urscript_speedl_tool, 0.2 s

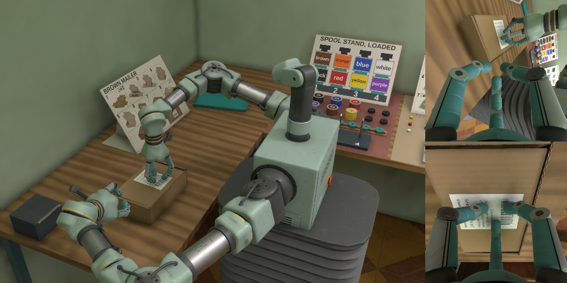R -206 929 1234, -1 100 1, 54 1 -84, 28, tips 0 -23 144, 19 11 145, -19 11 144. L -284 829 988, 21 49 85, 5 -87 49, 18, tips 0 17 146, 15 -8 147, -15 -8 146. Base. Camera 1817, -1 54 84, 100 1 0

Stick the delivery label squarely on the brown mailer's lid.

speedl(in_tool([0.000, 0.000, 0.000, 0.00, 0.00, 0.00]), a=5) # right
rq_move(175) # right
set_thumb([0.000, -0.022, 0.010]) # right
set_index([0.009, 0.002, 0.006]) # right
set_middle([-0.008, 0.008, 0.004]) # right
speedl(in_tool([-0.001, 0.000, -0.001, 0.00, 0.00, 0.00]), a=5) # left
rq_move(222) # left
set_thumb([0.000, 0.000, 0.000]) # left
set_index([0.000, 0.000, 0.000]) # left
set_middle([0.000, 0.000, 0.000]) # left
set_base([0.000, 0.000, 0.00])
